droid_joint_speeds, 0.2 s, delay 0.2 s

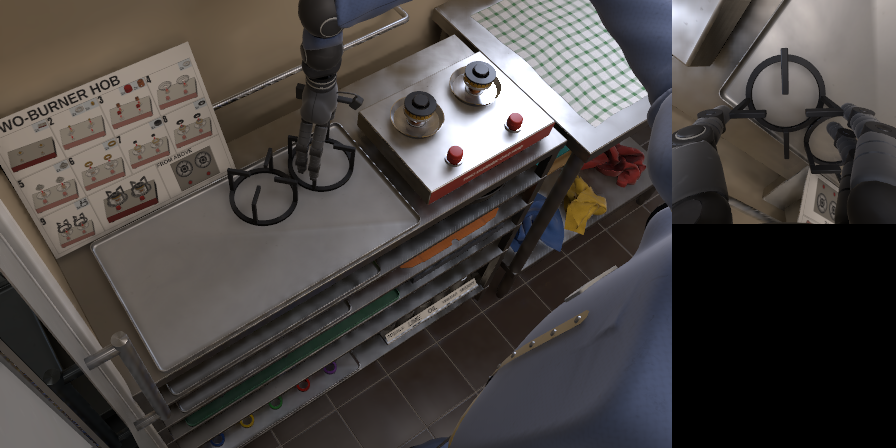R joints 98 34 -119 98 -65 3 35, 779 -209 89, 0 0 -100, -47 88 -1, 139, tips 0 -82 179, 15 85 179, -15 73 182. Torso joints 840. Base. Camera 143 457 1229, 34 -40 -85, -71 -70 4

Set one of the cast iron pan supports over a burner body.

[0.11, 0.01, -0.04, 0.05, -0.01, 0.07, 0.03, 0.20, 0.000, 0.000, 0.000, 0.000, -0.023, 0.000, 0.000, -0.007, -0.005, 0.000, 0.000, 0.000, 0.00]
